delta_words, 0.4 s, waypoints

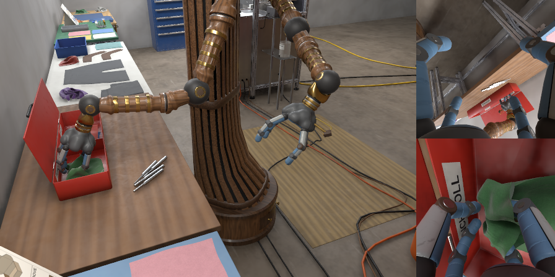R -578 711 1004, -44 88 -16, 83 33 -45, 32, tips 0 -26 179, 25 0 179, 0 25 179, -25 0 179. L 232 608 959, -57 81 -15, 28 2 -96, 160, tips 0 89 179, 90 0 179, 0 -90 179, -90 0 179. Base. Camera 1599, -2 51 86, 100 3 0

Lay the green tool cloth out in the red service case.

R left 1 up 44 tipnear 2 tipleft 4 open 1t500499500i502500500m500501500r498500500 L right 0 close 1t500500500i501500499m500501500r500500499 B500500500
